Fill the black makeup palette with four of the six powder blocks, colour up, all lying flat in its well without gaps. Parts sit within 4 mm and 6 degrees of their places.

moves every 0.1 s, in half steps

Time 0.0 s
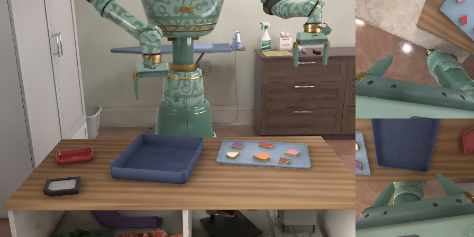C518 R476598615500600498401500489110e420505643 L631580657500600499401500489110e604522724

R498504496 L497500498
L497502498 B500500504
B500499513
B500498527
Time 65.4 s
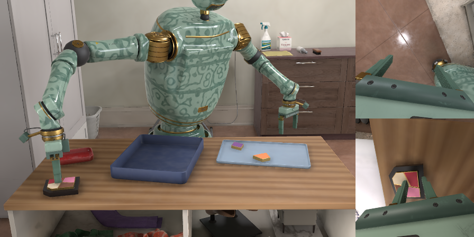C518 R403641539503599487473513595037e409556606 L636680742501600499425500434110e597590791

R498508496501500498500
R498506496
R496492495
R497476498503500499525
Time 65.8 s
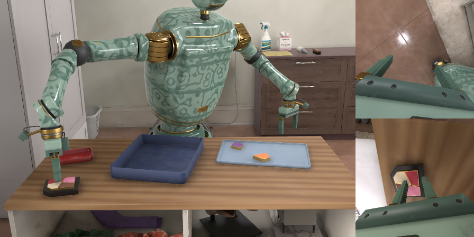C518 R403639539504599487473514595037e409556606 L636680741501600499425500434110e597590791

R496462500506500501500
R496454500511500504500
R497450498514500503500e487478527
R497452498514500503500
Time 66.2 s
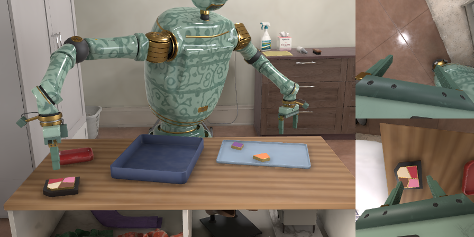C518 R403627539502600494473506596062e408553607 L636680742501600499425500434110e597590791

R495460497512500502500
R498472496511500501500
R498488496506500501500
hold
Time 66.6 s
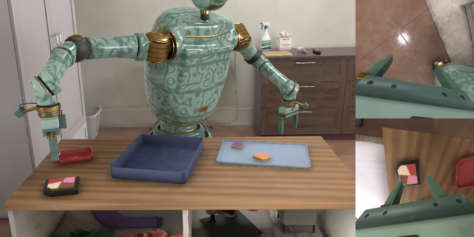C518 R403621540500600500473500596062e409552606 L636680742501600499425500434110e597590791

hold
R498506495
hold
hold
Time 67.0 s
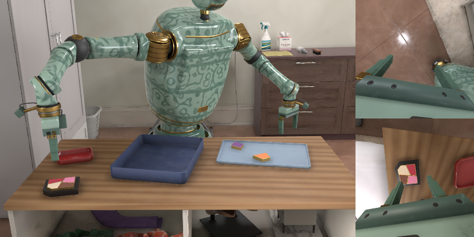C518 R403621540500600500473500596062e409552606 L636680742501600499425500434110e597590791

hold
hold
hold
hold
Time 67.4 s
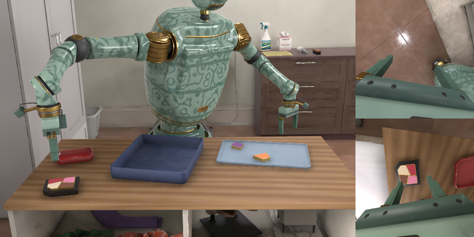C518 R403621540500600500473500596062e409552606 L636680742501600499425500434110e597590791

done
